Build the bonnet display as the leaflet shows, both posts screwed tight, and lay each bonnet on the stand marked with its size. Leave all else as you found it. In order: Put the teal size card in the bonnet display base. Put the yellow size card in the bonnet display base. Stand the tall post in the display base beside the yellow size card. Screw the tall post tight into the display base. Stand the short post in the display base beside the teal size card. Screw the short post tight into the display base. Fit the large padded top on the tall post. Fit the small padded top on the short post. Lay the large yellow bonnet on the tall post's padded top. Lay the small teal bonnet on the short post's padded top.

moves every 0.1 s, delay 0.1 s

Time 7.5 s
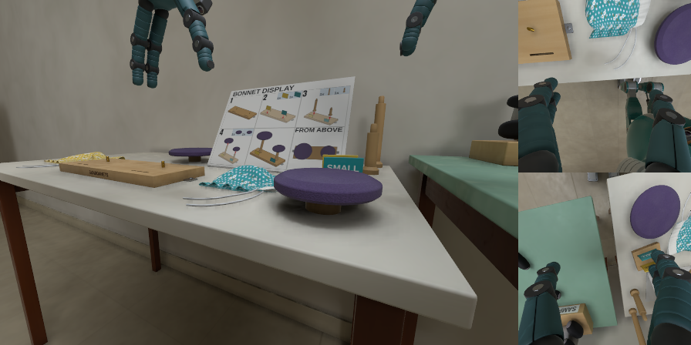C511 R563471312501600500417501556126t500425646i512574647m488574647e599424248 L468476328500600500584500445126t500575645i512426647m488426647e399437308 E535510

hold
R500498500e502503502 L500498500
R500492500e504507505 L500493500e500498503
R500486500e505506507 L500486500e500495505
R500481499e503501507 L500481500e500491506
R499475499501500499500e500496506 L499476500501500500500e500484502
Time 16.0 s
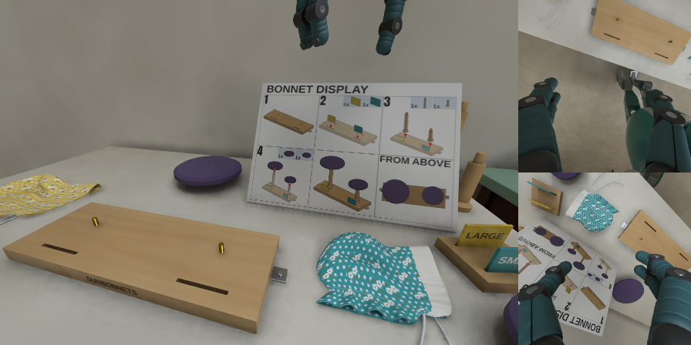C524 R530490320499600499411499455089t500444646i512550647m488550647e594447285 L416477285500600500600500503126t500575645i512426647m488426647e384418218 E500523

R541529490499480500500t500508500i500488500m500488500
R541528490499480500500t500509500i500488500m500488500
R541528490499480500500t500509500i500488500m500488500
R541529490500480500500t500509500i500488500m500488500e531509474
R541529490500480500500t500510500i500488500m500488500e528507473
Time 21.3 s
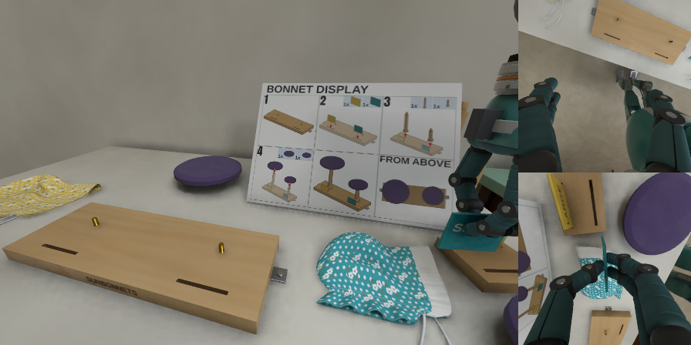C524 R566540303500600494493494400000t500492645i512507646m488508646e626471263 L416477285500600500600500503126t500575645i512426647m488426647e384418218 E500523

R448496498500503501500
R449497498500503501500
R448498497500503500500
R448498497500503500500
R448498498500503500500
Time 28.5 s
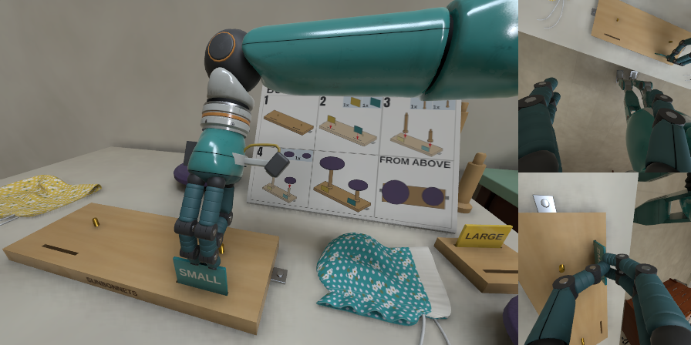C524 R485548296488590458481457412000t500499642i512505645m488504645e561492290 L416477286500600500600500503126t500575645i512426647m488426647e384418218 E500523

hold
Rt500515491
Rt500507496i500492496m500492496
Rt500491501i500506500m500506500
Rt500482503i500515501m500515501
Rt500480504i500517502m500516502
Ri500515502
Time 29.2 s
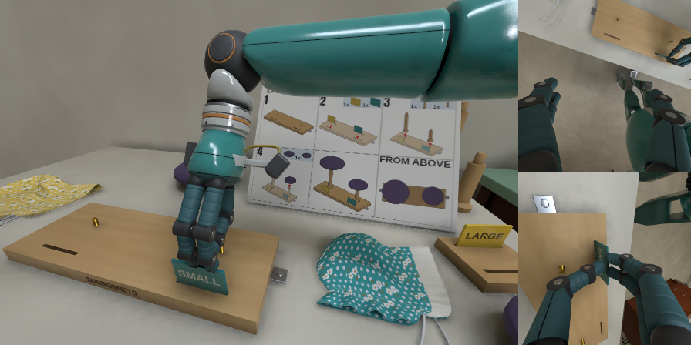C524 R486548296488590458481457412008t500488644i512513645m488513645e561492290 L416477286500600500600500503126t500575645i512426647m488426647e384418218 E500523

Ri500506501
Rt500498500i500501500
R500498500i500499500
R500489500
R501478500
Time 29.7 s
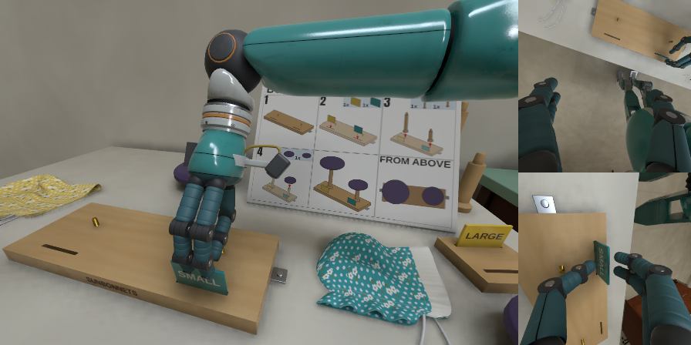C524 R486548296488590458481457412026t500478646i512521647m488520647e561492290 L416477286500600500600500503126t500575645i512426647m488426647e384418218 E500523

R508471501501499499500
R517469502502498499500
R531476505503498499500
R543485507504498499500
R550491507505497498500
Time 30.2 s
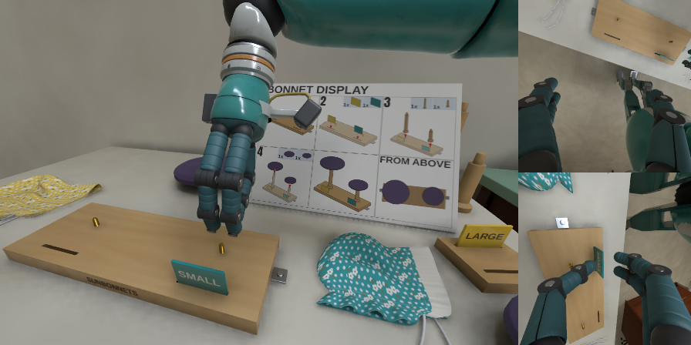C524 R496534298490592462483461410026t500478645i512521647m488521647e568485292 L416477286500600500600500503126t500575645i512426647m488426647e384418218 E500523

R551494507505497498500e542490493
R550496508505497498500e541490490
R550497508504497499500e540492487
R551498508504497499500e539492485
R551500507505497498500
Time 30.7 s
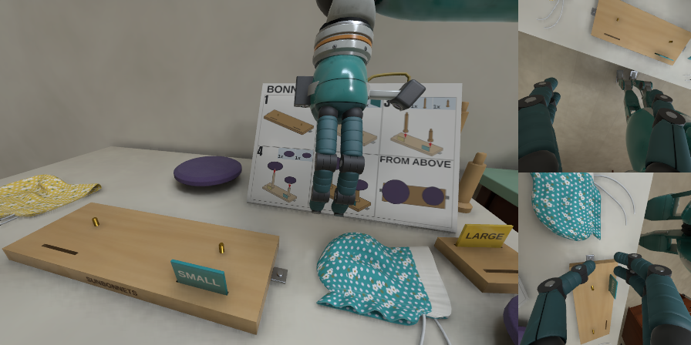C524 R523531303494595470487470406026t500478645i512521647m488521647e591481287 L416477286500600500600500503126t500575645i512426647m488426647e384418218 E500523

R550499508505497498500
R550499508505497499500
R551501508505498499500
R551502507505498499500
R550502507505497499500
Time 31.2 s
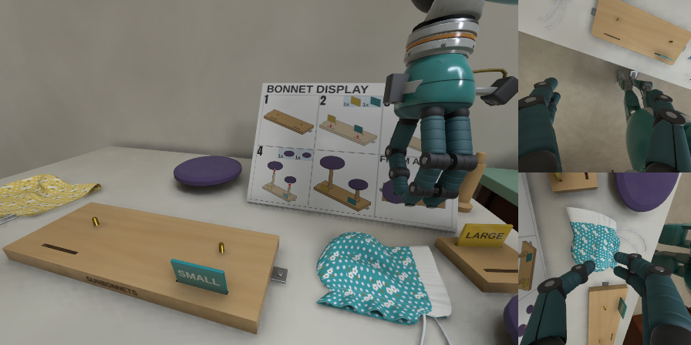C524 R551531308497598479491479403026t500478645i512521647m488521647e611477277 L416477286500600500600500503126t500575645i512426647m488426647e384418218 E500523

R550502508505497498500
R550504508505497498500e523489475
R549505508505497499500e522489474
R548508507505498499500e519492476
R545512506505498499500
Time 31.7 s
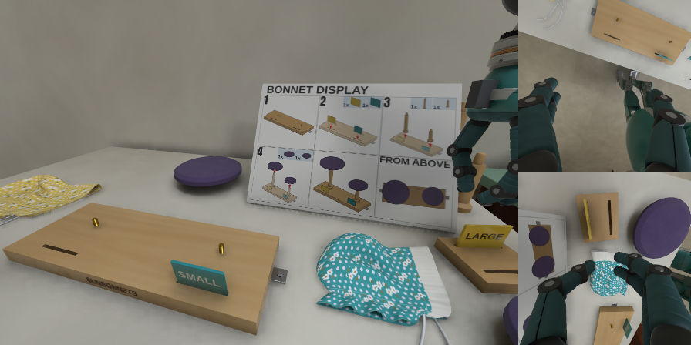C524 R578533313499599489496489401026t500478645i512521647m488521647e625472263 L416477286500600500600500503126t500575645i512426647m488426647e384418218 E500523

R533514505504498499500
R520514504503498500500
R509510502502499500500
hold
hold
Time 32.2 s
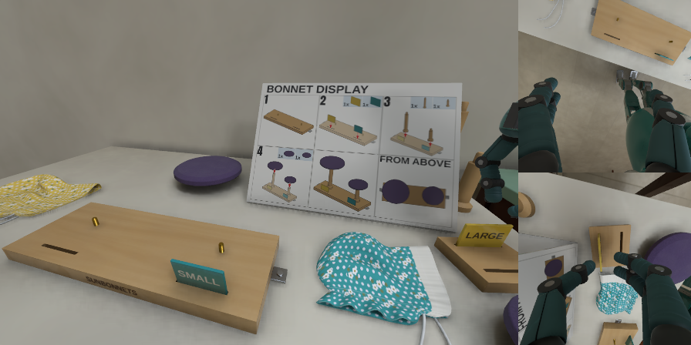C524 R591539315500600494499494400026t500478645i512521647m488521647e631472256 L416477286500600500600500503126t500575645i512426647m488426647e384418218 E500523

hold
R499510503
R498521505
R498527504500501500500
R500526503
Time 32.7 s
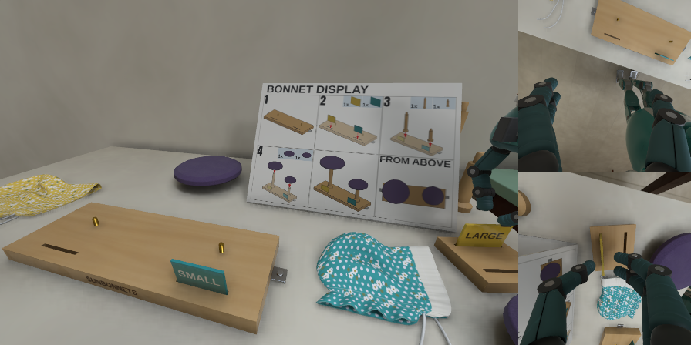C524 R590545317500600494499494400026t500478645i512521647m488521647e630474257 L416477286500600500600500503126t500575645i512426647m488426647e384418218 E500523

R500523501
R500516500
R500509500
hold
hold
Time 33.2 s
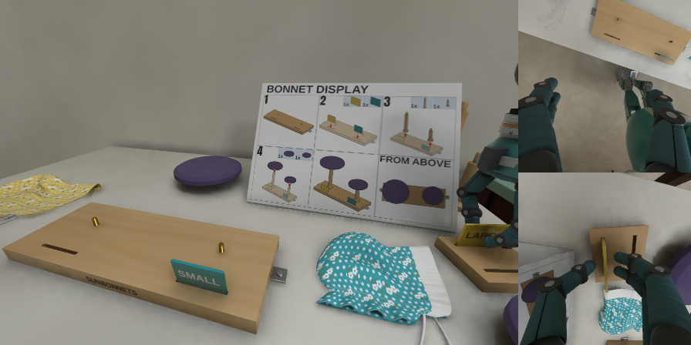C524 R590554317500600494498494400026t500478645i512521647m488521647e629479258 L416477286500600500600500503126t500575645i512426647m488426647e384418218 E500523

hold
Rt500505500i500495500m500495500
hold
Rt500505500i500495500m500495500
Rt500505500i500495500m500495500
Rt500505500i500495500m500495500
Rt500505500i500495500m500495500
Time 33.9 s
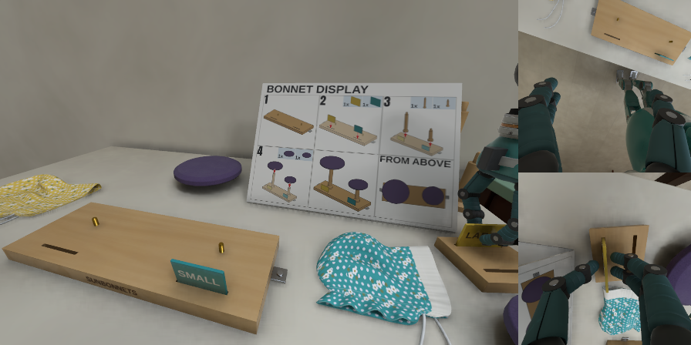C524 R590554317500600494498494400014t500484645i512516647m488515647e629479258 L416477286500600500600500503126t500575645i512426647m488426647e384418218 E500523

Rt500505500i500495500m500494500
Rt500505500i500495500m500494500
Rt500505500i500495500m500494500
Rt500500499i500495500m500499500
Rt500505498i500496499m500495498
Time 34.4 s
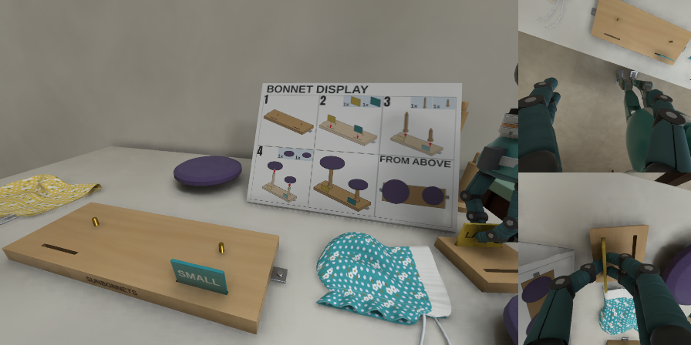C524 R590554317500600494498494400001t500490646i512509647m488509648e629479258 L416477286500600500600500503126t500575645i512426647m488426647e384418218 E500523

Rt500514493i500490495m500488494
Rt500523488i500485492m500482491
Rt500524486i500483491m500481490
R500496500i500483491m500481490
R500488500
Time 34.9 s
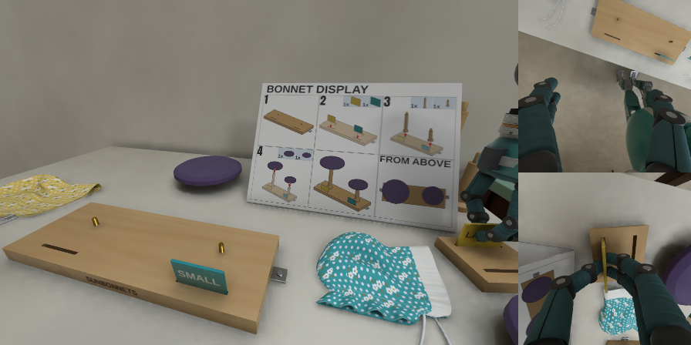C524 R590554317500600494498494400000t500492645i512507646m488507647e629479258 L416477286500600500600500503126t500575645i512426647m488426647e384418218 E500523

R497480500
R492477499
R482479499
R468482499
R457486499
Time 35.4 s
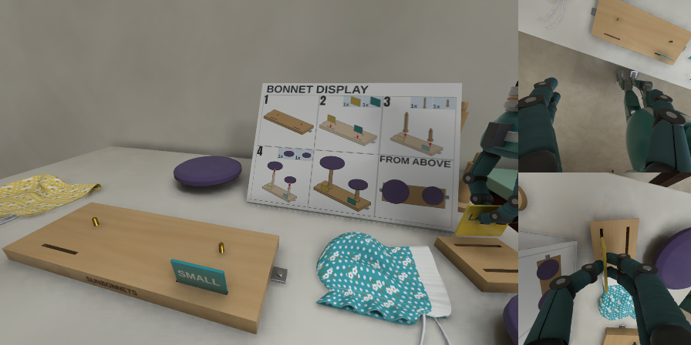C524 R587544317500600495498495400000t500492645i512507646m488507647e629476259 L416477286500600500600500503126t500575645i512426647m488426647e384418218 E500523

R453489499e482501522
R454492499499500500500
R455493499
R461496498
R470496499
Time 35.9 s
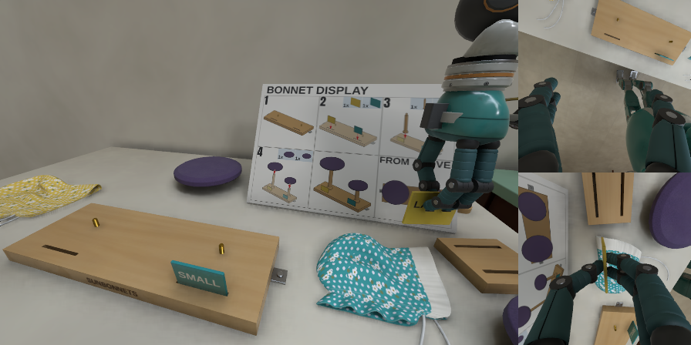C524 R562539316500600494498494400000t500492645i512507646m488507647e619478270 L416478286500600500600500503126t500575645i512426647m488426647e384418218 E500523

R481497499
hold
R499500500
hold
hold
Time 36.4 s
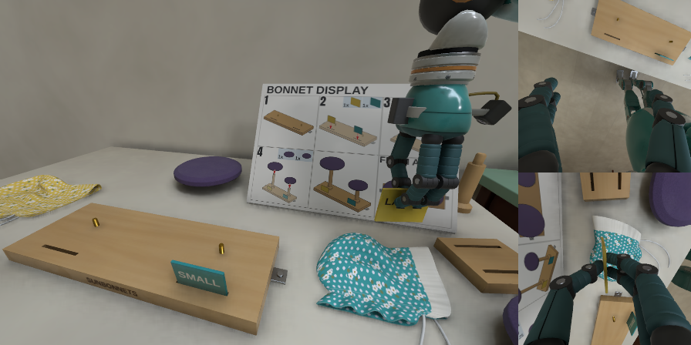C524 R554538315500600494498494400000t500492645i512507646m488507647e614479274 L416477286500600500600500503126t500575645i512426647m488426647e384418218 E500523

B500500501
B502500508
B507500520
B512500535
B517501548
B521501559
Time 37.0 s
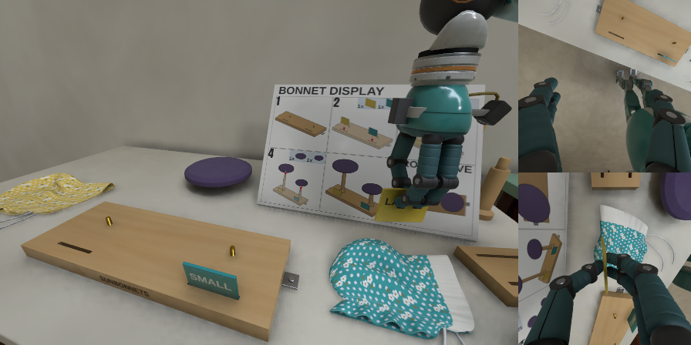C524 R554538315500600494498494400000t500492645i512507646m488507647e614479274 L416477285500600500600500503126t500575645i512426647m488426647e384418218 E500523

B523501566
B524501571
B524502573
B524502571
B523502566
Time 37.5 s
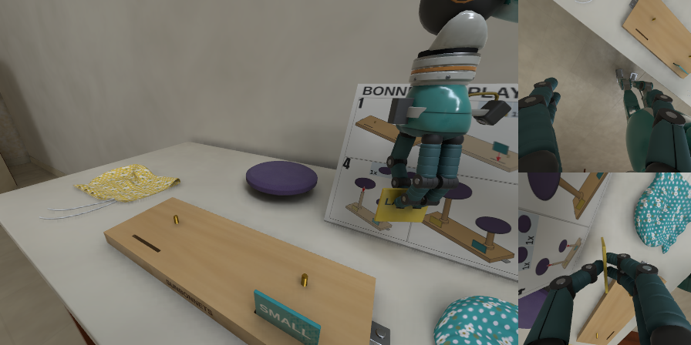C524 R554538315500600494498494400000t500492645i512507646m488507647e614479274 L416477285500600500600500503126t500575645i512426647m488426647e384418218 E500523

B520501559
B516501548
B512500535
R500499499501500500500t500522487i500482490 B507500521
hold
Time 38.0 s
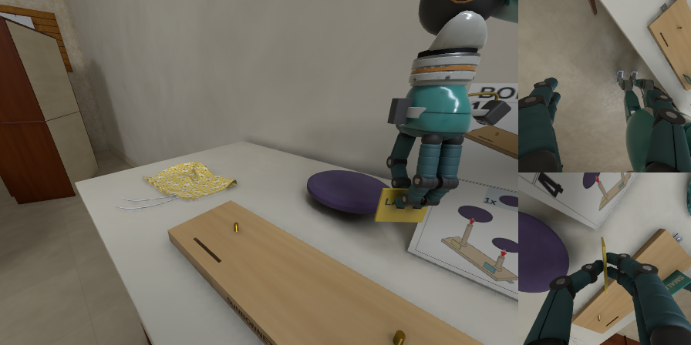C524 R554538315500600494498494400000t500492645i512507646m488507647e614479274 L416477286500600500600500503126t500575645i512426647m488426647e384418218 E500523

hold
R491494499500503500500 B500500500
R480489499500507500500
R466490500500511500500
R456495499500513500500
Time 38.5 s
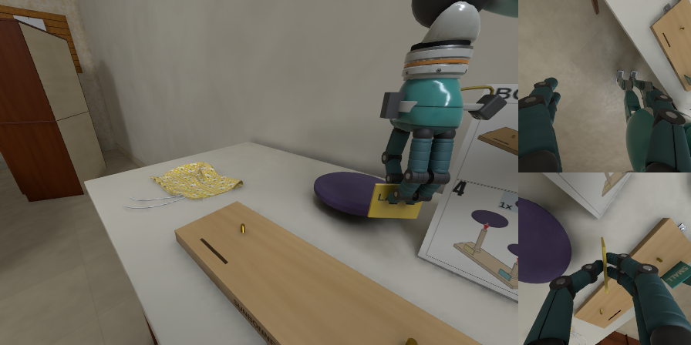C524 R549535315500600495493495400000t500492645i512507646m488507647e611479276 L416477285500600500600500503126t500575645i512426647m488426647e384418218 E500523

R451497498500514500500
R450499498500514500500
R451500498500514500500
R450501498500514501500
R450503498500514501500
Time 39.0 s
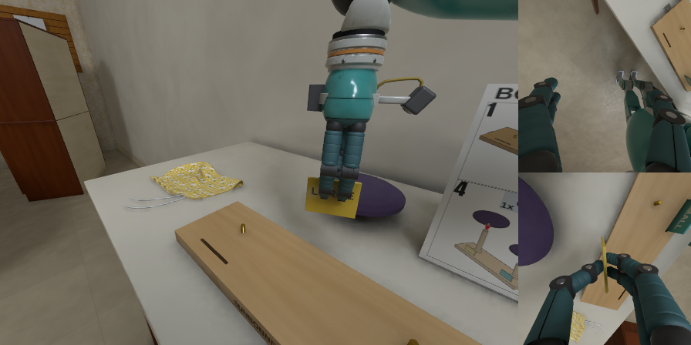C524 R524534313499600495468495405000t500492645i512507646m488507647e593481286 L416477286500600500600500503126t500575645i512426647m488426647e384418218 E500523

R451504498500514500500
R451505499500514500500
R451507499500514501500
R453511498500514501500e458503504
R457514498500513500500
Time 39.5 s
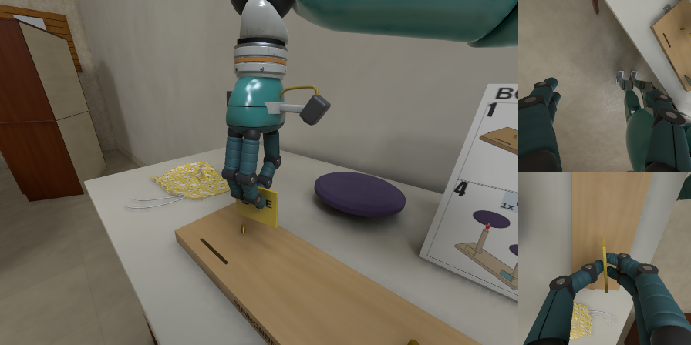C524 R497537312497600495445494417000t500492645i512507646m488507647e570485291 L416477286500600500600500503126t500575645i512426647m488426647e384418218 E500523

R469516499500511500500
R483517500501508501500
R494510500501504501500
R499503500
R500500500500500500500
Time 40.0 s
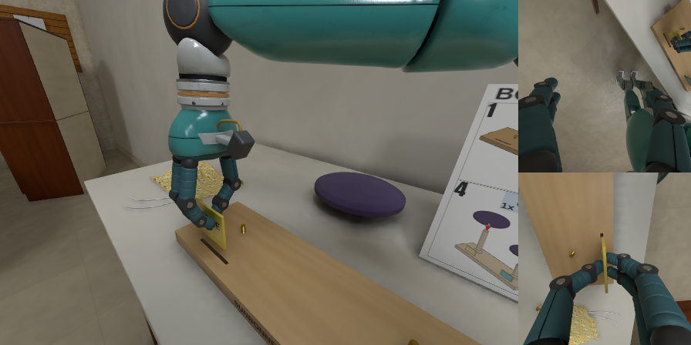C524 R483544311496600496431494428000t500492645i512507646m488507647e557488291 L416478286500600500600500503126t500575645i512426647m488426647e384418218 E500523

hold
hold
hold
R501507499500500501500
R502514499501500503500
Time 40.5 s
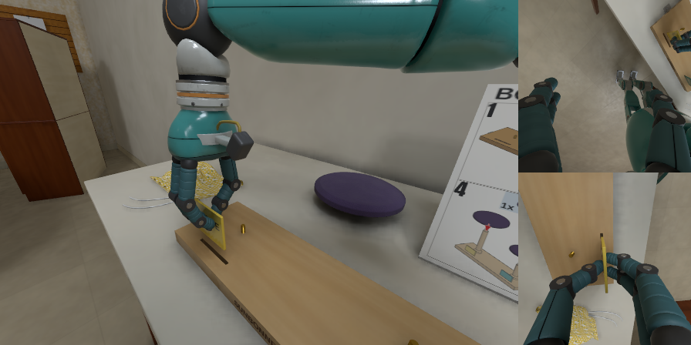C524 R483544311496600496431494428000t500492645i512507646m488507647e557488291 L416478286500600500600500503126t500575645i512426647m488426647e384418218 E500523

R502515499
R501511500
R500509500
R499509500
R500509500
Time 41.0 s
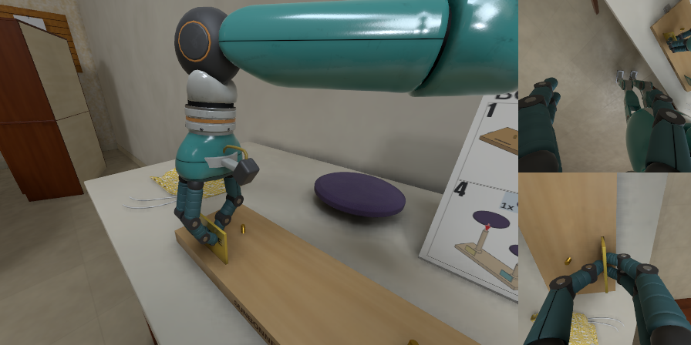C524 R483551311493600497431493428000t500492645i512507646m488507647e559492290 L416478286500600500600500503126t500575645i512426647m488426647e384418218 E500523

R500508500
R500505500
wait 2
Rt500511495i500491496m500490496
Rt500499500i500499500m500499500
Rt500498500i500501500m500501500
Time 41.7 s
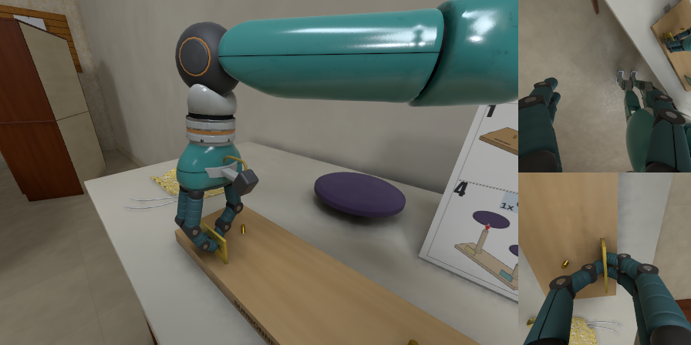C524 R483554311493600497431493428000t500492645i512508646m488508647e558493289 L416478286500600500600500503126t500575645i512426647m488426647e384418218 E500523

Rt500498500i500503500m500503500
Rt500497500i500504500m500504500
Rt500493500i500508500m500509500
Rt500484500i500515500m500516499
Rt500478500i500522500m500521499
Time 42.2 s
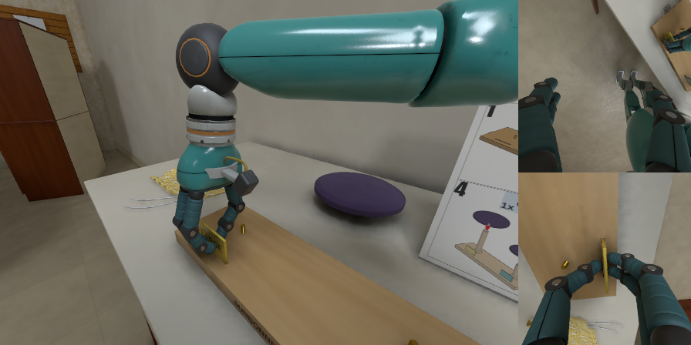C524 R483554311493600497431493428012t500485645i512514646m488514647e558493289 L416478286500600500600500503126t500575645i512426647m488426647e384418218 E500523

Rm500517500
hold
hold
hold
R500493500
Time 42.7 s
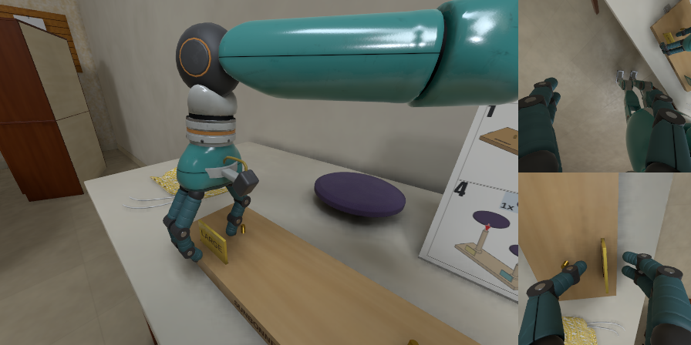C524 R483554311493600497431493428051t500465645i512534646m488533647e558493289 L416477286500600500600500503126t500575645i512426647m488426647e384418218 E500523

R500481500
R503469499500501500500
R508461498500503500500
R517458497501505500500
R528459494501506500500
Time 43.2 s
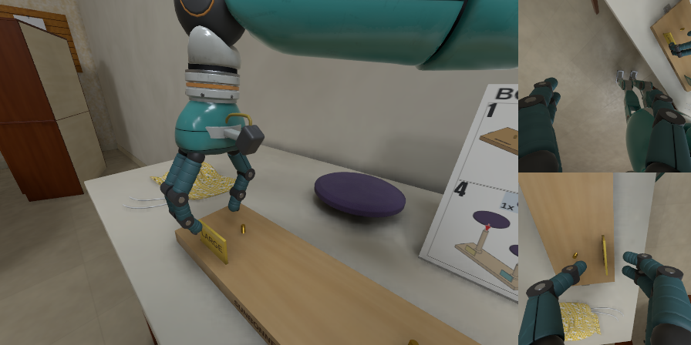C524 R486539310493600497429493430052t500465645i512534646m488533647e561488291 L416478285500600500600500503126t500575645i512426647m488426647e384418218 E500523

R538462492500506500500e537481500
R543466492500507500500e541482497
R544470492500507500500
R546473491500507499500
R548474490500507499500e545479487
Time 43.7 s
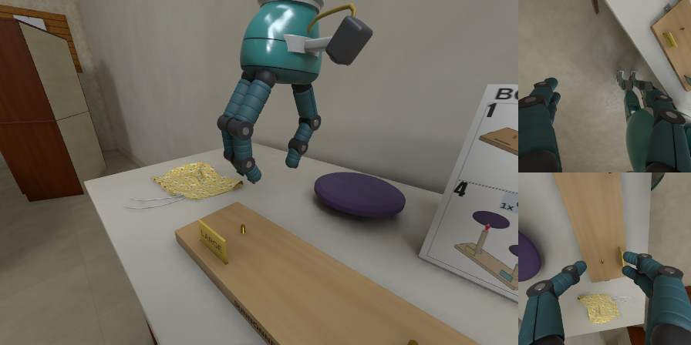C524 R507520307492600500421494439052t500465645i512534646m488533647e581479291 L416478286500600500600500503126t500575645i512426647m488426647e384418218 E500523

R548476490500507500500e547473483
R548477491500506500500
R550478491500507499500
R550480490500507499500
R551481490500507500500
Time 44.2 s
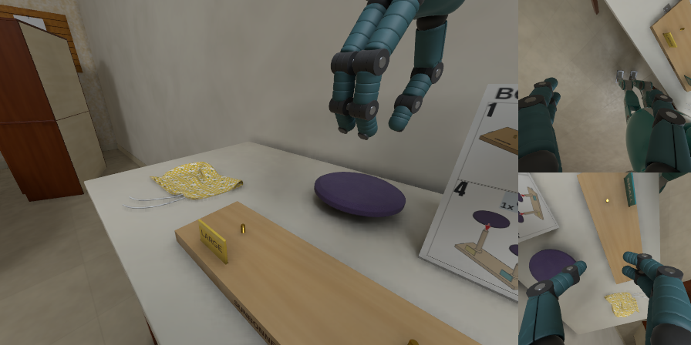C524 R534507302493600502413495450052t500465645i512534646m488533647e605468281 L416477286500600500600500503126t500575645i512426647m488426647e384418218 E500523

R551482490501506500500
R551484490501506499500
R551484490500507499500
R552485491500507499500
R552486490500507499500e527480450
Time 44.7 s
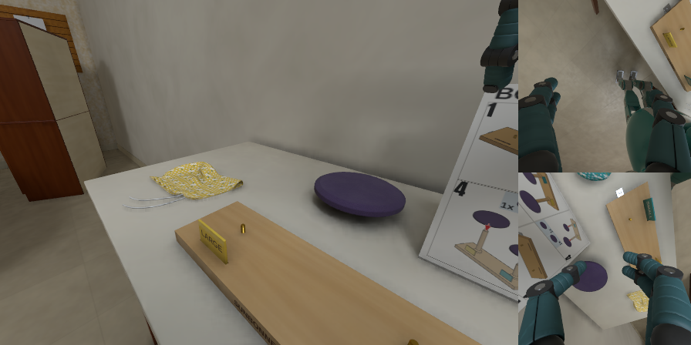C524 R562498298493600505408496462052t500465645i512534646m488533647e627460261 L416477286500600500600500503126t500575645i512426647m488426647e384418218 E500523

R552487490501507500500e521475447
R552488490501507500500
R553488490501507499500
R552490490500506499500
R552490491500506499500
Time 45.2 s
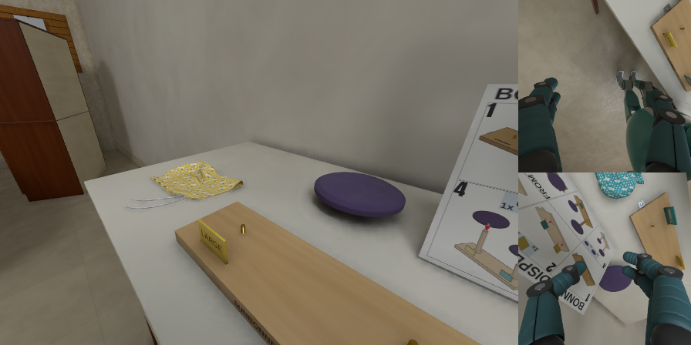C524 R591491293494600507403496474052t500465645i512534646m488533647e638448232 L416478286500600500600500503126t500575645i512426647m488426647e384418218 E500523

R553491490501507499500
R553492490501507499500
R554493490501507499500
R554494490501507500500
R554496490500507499500
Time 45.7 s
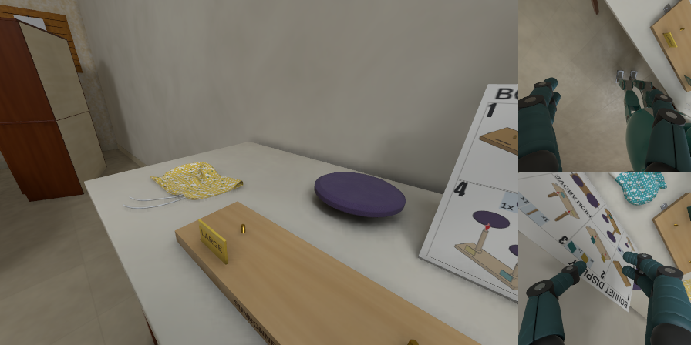C524 R621487288496600509401497487052t500465645i512534646m488533647e636435211 L416478286500600500600500503126t500575645i512426647m488426647e384418218 E500523

R553497490500507499500
R553498490501507499500
R554499490501507499500
R554501490500507499500
R553502490500507499500
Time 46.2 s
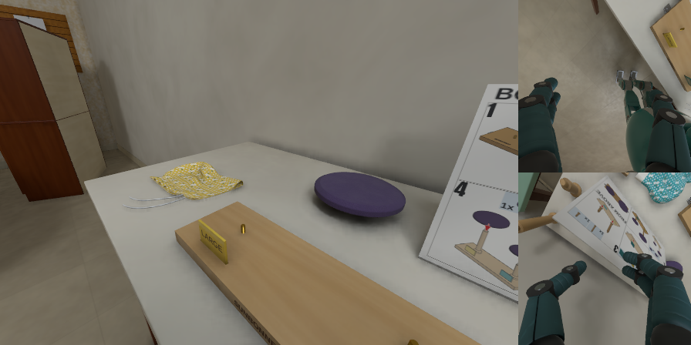C524 R650486283498599510400498500052t500465645i512534646m488533647e634432204 L416478286500600500600500503126t500575645i512426647m488426647e384418218 E500523

R553504490501507499500
R553507490501507499500
R553510491500507498500
R552513491500507498500
R550518491501507499500
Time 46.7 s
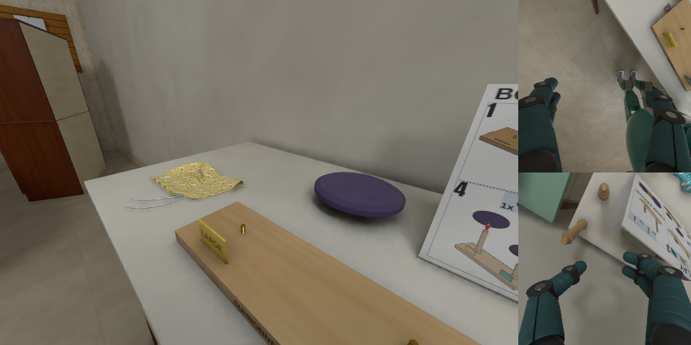C524 R679489278500599511401499513052t500465645i512534646m488533647e636436210 L416478286500600500600500503126t500575645i512426647m488426647e384418218 E500523

R546524492501507499500
R536527494500506498500
R522527497500505498500
R511519499500503499500
R504508499
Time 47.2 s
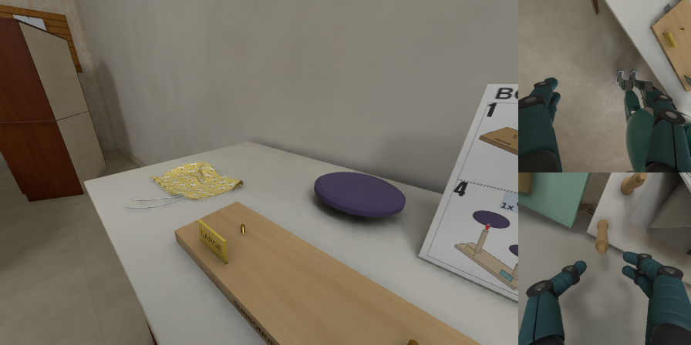C524 R698502275502599511403500523052t500465645i512534646m488533647e639445220 L416477286500600500600500503126t500575645i512426647m488426647e384418218 E500523

hold
hold
hold
hold
R500509498
R500518497
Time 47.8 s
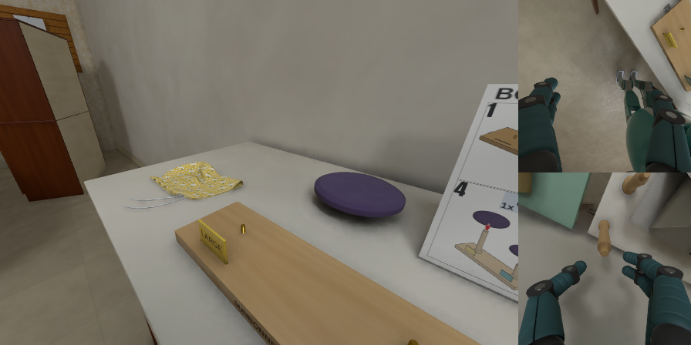C524 R699504275503599512403500523052t500465645i512534646m488533647e640446221 L416478286500600500600500503126t500575645i512426647m488426647e384418218 E500523

R500524497
R500526498
R500524499
R500521500
R500518500
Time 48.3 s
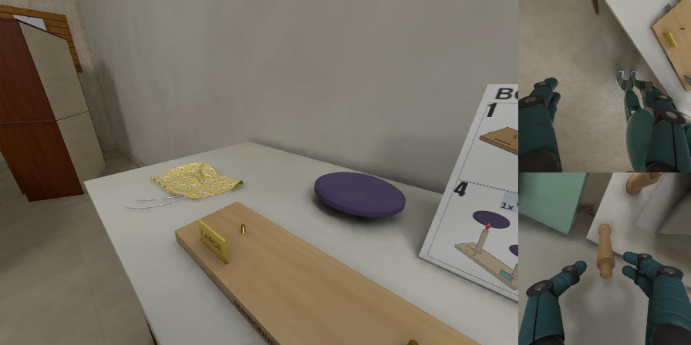C524 R699516274503599511403500523052t500465645i512534646m488533647e640447220 L416478286500600500600500503126t500575645i512426647m488426647e384418218 E500523

R500514500
R500507500
R500502500
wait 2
Rt500504500i500496500m500496500
Rt500505500i500495500m500495500
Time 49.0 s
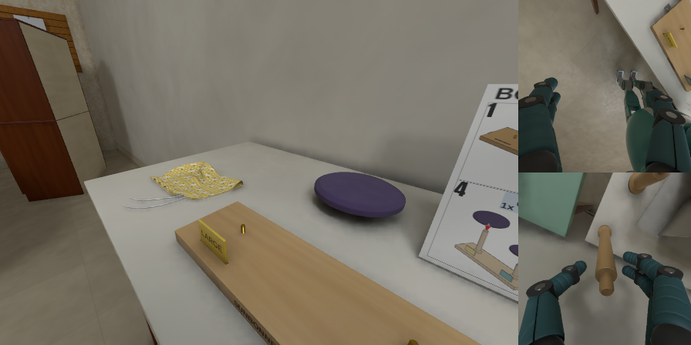C524 R699521274503599511403500523052t500465645i512534646m488533647e640448221 L416478286500600500600500503126t500575645i512426647m488426647e384418218 E500523

Rm500495500
Rt500505500i500495500m500495500
Rt500505500i500495500m500495500
Rt500505500i500495500m500495500
Rt500505500i500495500m500495500
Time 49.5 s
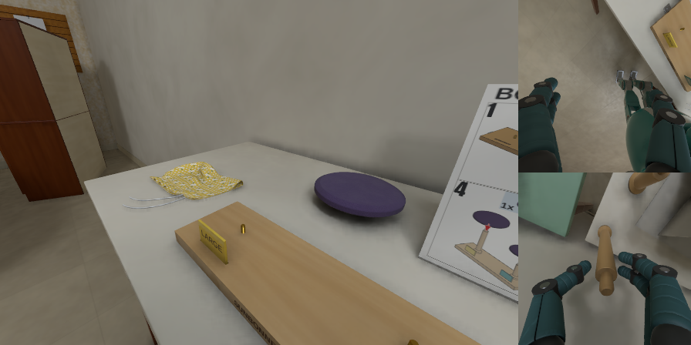C524 R699521274503599511403500523037t500473645i512527646m488526647e640448221 L416478286500600500600500503126t500575645i512426647m488426647e384418218 E500523

Rt500505500i500495500m500495500
Rt500505500i500495500m500495500
Rt500505500i500495500m500495500
Rt500504500i500495500m500495500
Rt500502500i500495500m500499500
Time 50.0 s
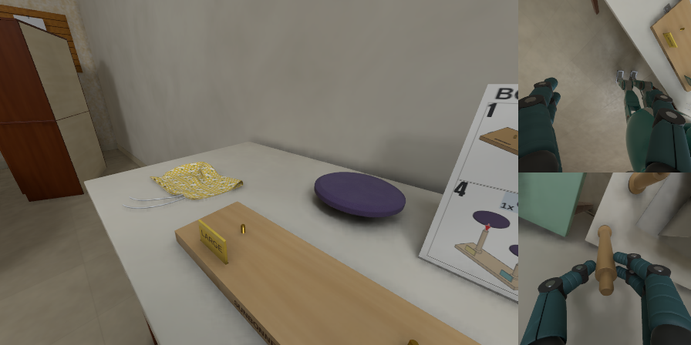C524 R699521274503599511403500523023t500480645i512519646m488520647e640448221 L416478286500600500600500503126t500575645i512426647m488426647e384418218 E500523

Rt500499500i500495500
Rt500509497i500494498m500492497
Rt500518493i500489496m500485495
Rt500519492i500489495m500486495
R500498500t500518493i500488495m500486495
R500490500
R499480501
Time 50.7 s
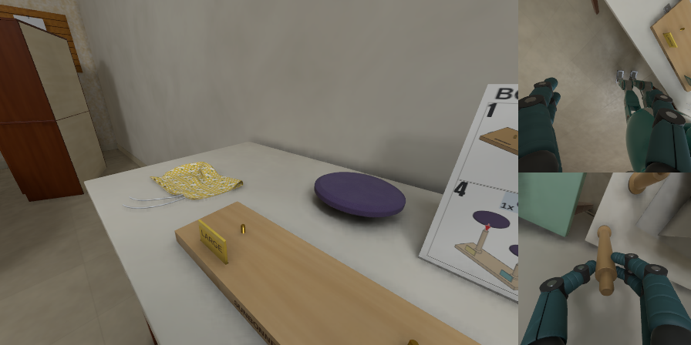C524 R699521274503599511403500523019t500482645i512517646m488518646e640448221 L416478286500600500600500503126t500575645i512426647m488426647e384418218 E500523

R496469503500499500500
R492462505500498500500t500518493i500487495m500485495
R486456509500497500500t500520491i500485494m500483494
R481453512500495500500t500523490i500483493m500481493
R477452514500495500500t500524489i500482493m500480492
